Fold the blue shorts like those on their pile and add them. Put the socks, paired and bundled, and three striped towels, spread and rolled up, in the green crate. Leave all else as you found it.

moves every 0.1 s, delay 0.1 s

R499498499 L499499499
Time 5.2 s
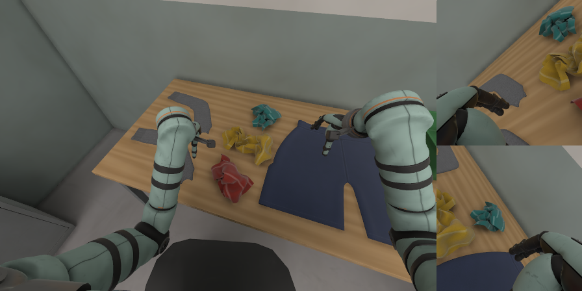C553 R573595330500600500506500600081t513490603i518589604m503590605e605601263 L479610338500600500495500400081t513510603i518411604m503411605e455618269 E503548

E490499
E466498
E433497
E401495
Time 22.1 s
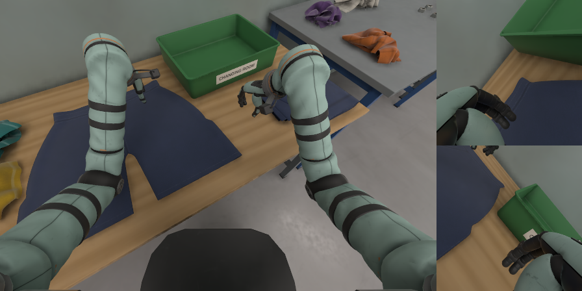C560 R521595338500600500441500581038t512514604i518564606m504564605e567603280 L437595353500600500538500407037t512485605i518435605m504436605e426601281 E500548

R494499487 L498499520500499500500
R491501482 L497500531
R489502479 L496502538501499500500
R488504477 L496504540501498500500
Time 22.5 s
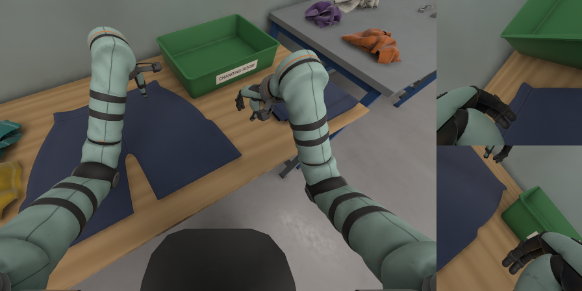C560 R519595333500600501441500581038t512514604i518564606m503564605e567605279 L437596362500600499539499408037t512485605i518435605m504436605e423596285 E500548

R488507476 L496506540
R489511477e504508489 L496509539502498500500
R489515478e507508488 L495514538502498500500
R490522480499499501500 L495521533
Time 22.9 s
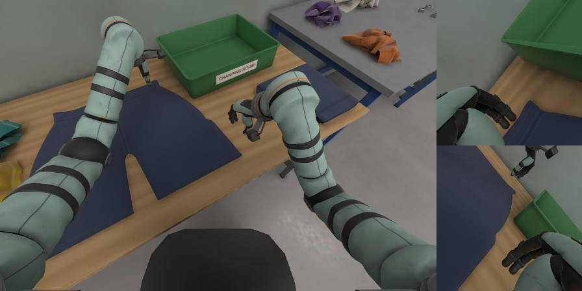C560 R514599324500600501441500581038t512514604i518564606m504564605e567608274 L435599380500600499541499409037t512485605i518435605m504436605e423585294 E500548

R491527483 L496526525502499500500
R493525489 L497524515
R497518494 L498518507
R499509497 L499509502
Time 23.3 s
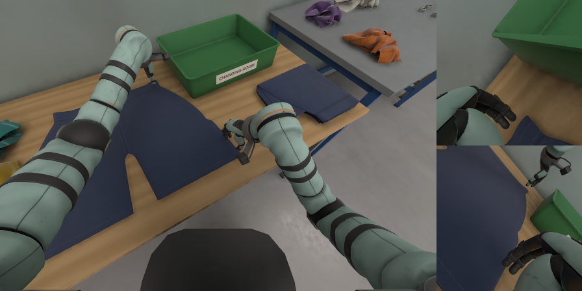C560 R509610317500600500441500581038t512514604i518564606m504564605e568614265 L433610391500600499543499410037t512485605i518435605m504436605e426577298 E500548

R500502498
hold
hold
hold
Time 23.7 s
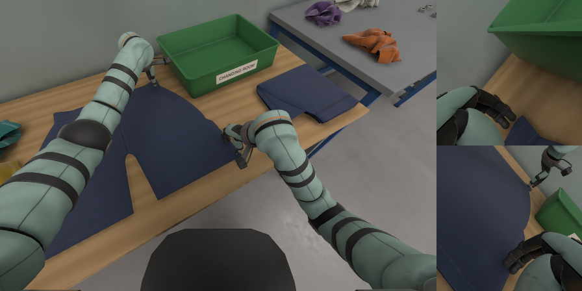C560 R509613316500600500441500581038t512514604i518564606m504564605e569615263 L433613392500600500543500410037t512485605i518435605m504436605e426577298 E500548

hold
hold
L501498498
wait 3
R500499499
R500500499 L500499498
L500500498
hold
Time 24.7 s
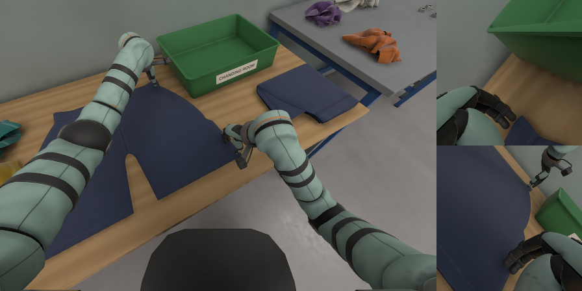C560 R509613316500600500441500581038t512514604i518564606m504564605e569615263 L433613392500600500543500410037t512485605i518435605m504436605e426578298 E500548

R500499499 L501500499
R500500499
L500499498
R501499499 L500499498
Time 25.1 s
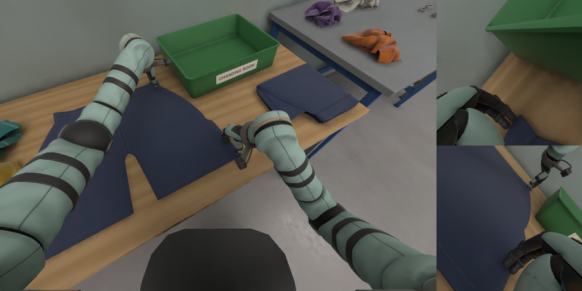C560 R509614316500600500441500581038t512514604i518564606m504564605e569615262 L433614392500600500543500410037t512485605i518435605m504436605e427578298 E500548

R501499499
R500500499 L501499498
L501500498
L500500499
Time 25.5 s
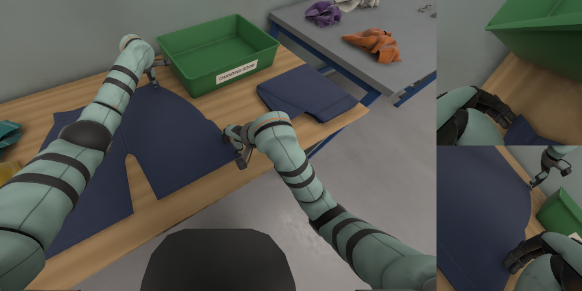C560 R509614316500600500441500581038t512514604i518564606m504564605e569615262 L433614392500600500543500410037t512485605i518435605m504436605e426578298 E500548

R500499499
R500500499 L500499498
L500500498
R501499499 L500500498
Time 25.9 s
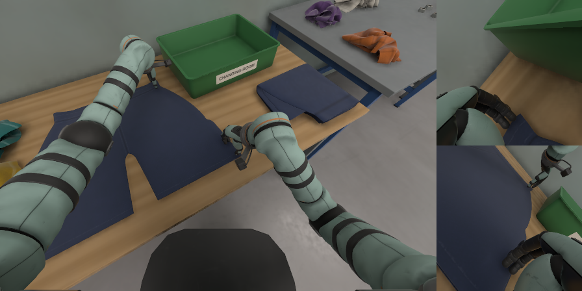C560 R509615316500600500441500581038t512514604i518564606m504564605e569615262 L433615392500600500543500410037t512485605i518435605m504436605e427578298 E500548

L501500498
hold
hold
hold
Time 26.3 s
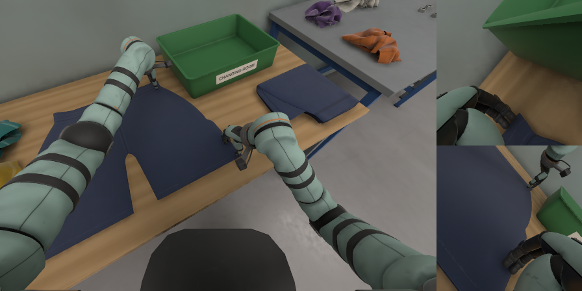C560 R509615316500600500441500581038t512514604i518564606m504564605e569615262 L433616392500600500543500410037t512485605i518435605m504436605e427578298 E500548

Rt500505500i500494500m500495500 Lt500494500i500505500m500505500
hold
Rt500505500i500494500m500495500 Lt500494500i500505500m500505500
Rt500504500i500493500m500495500 Lt500495500i500505500m500505500
Rt500504500i500493500m500495500 L500499498t500495500i500505500m500505500
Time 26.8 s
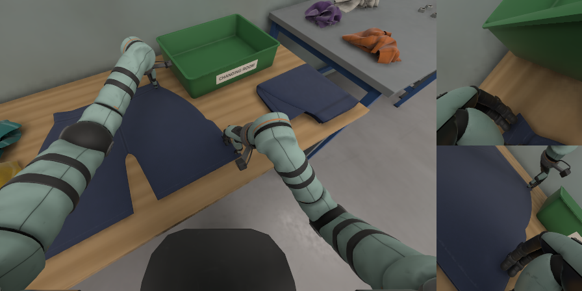C560 R509615316500600500441500581028t512518604i518558606m504559605e569615262 L433616392500600500543500410027t512480605i518440605m504441605e427578298 E500548

R500499499t500504500i500493500m500495500 L500500498i500505500m500505500
Rt500504500i500493500m500495500 L500500499t500496500i500505500m500505500
Rt500504500i500493500m500495500 L500500499t500495500i500505500m500505500
Rt500504500i500493499m500494500 Lt500495500i500505500m500506500
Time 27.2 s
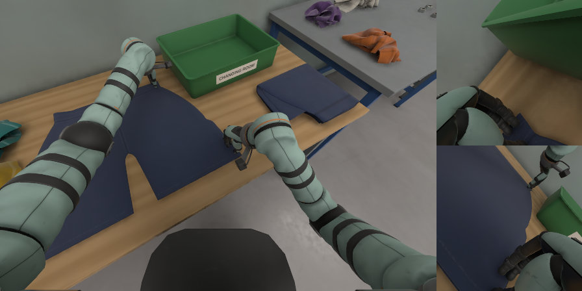C560 R509615316500600500441500581017t513523604i518550606m504553606e570615262 L433616392500600500543500410016t513475605i518446605m504447606e427578298 E500548

Rt500505500i500493499m500494500 L501499498t500495500i500505500m500506500
Rt500505500m500494500 L501500498t500495500i500506500m500506500
Rt500505500m500494500 Lt500494500i500506500m500506500
Rt500505500m500494500 L500500498t500494499i500506499m500506499
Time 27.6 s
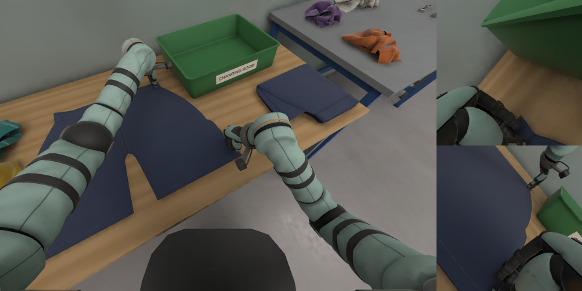C560 R509615316500600500441500581006t513527605i518543605m504547606e569615262 L433617392500600500543500410007t512471605i518451606m504452606e427578298 E500548

R500499500t500505500 Lt500492499i500507499m500507499
R500500500t500505500 Lt500493499i500506499m500507499
Rt500505500 Lt500494500i500505499
R500500499t500505498i500497499m500498499 Lt500493499i500505498
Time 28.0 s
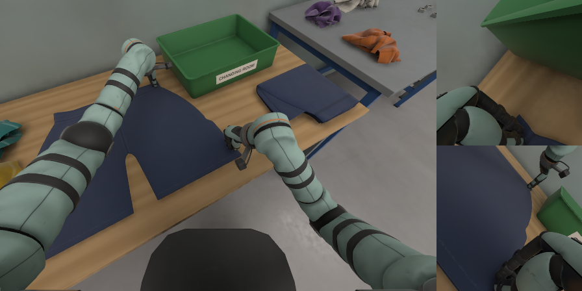C560 R509615316500600500441500581000t513532605i518542605m504542606e569615262 L433617392500600500543500410000t512466605i518457606m503459606e427579298 E500548

Rt502518492i499488495m500494496 L500501498t501489496i499506497m500503498
Rt503522489i498484493m501493495 Lt503474487i497516492m501508495
R500500499t502513495i498491496m500497498 Lt506462476i496524486m502513492
Rt501502499i497499499m500501500 Lt507461473i496527483m502513492
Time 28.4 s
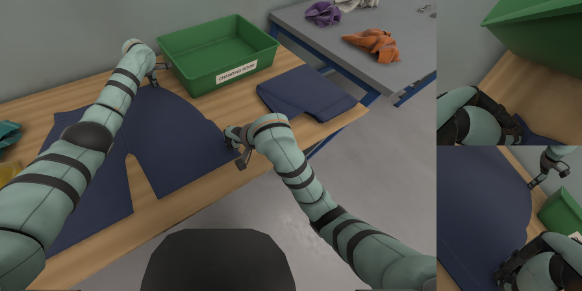C560 R509616317500600500441500581000t512539603i520539605m504539604e569615262 L433617392500600500543500410000t511461604i518460605m503462604e427579298 E500548

Rt500499501i499500500m499501501
R500499499t500499500 Lt507467476i496524484
R500500499 L500500498
hold
